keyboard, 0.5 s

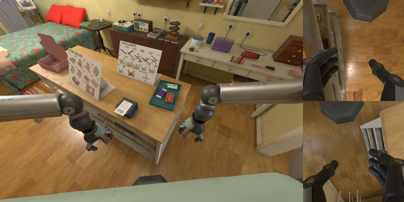R 216 616 261, 0 100 -1, -70 1 71, 69, tips 0 -44 145, 23 42 147, 0 43 147, -23 42 147. L -271 617 221, 0 100 0, -58 0 -82, 70, tips 0 44 145, 23 -43 147, 0 -43 147, -23 -43 147. Base. Head -5 50. Camera 1531, 0 77 64, 100 0 0

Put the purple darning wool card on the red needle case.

R> d1 L> d1 B 2 -126 7.9
